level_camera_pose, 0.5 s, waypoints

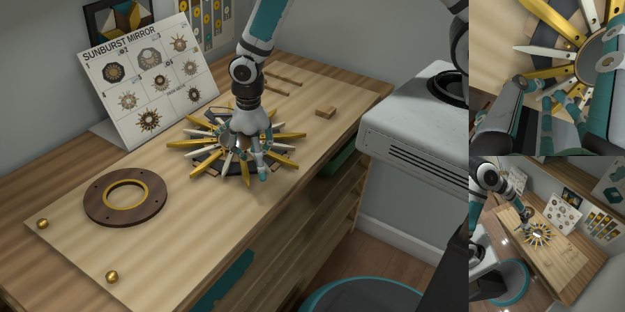R 48 670 862, 7 100 1, 86 -6 51, 25, tips 0 -20 147, 113 -37 129, 12 17 147, -12 17 148, -113 -37 129. Base. Camera 743, 0 62 78, 100 -1 0
R512667466507600501586494551025t500500500i500500500m500500500r500500500l500500500 B500500500

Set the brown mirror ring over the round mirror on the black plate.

R482665456508600502586492551023i499500500m500499499r501500500l500500501
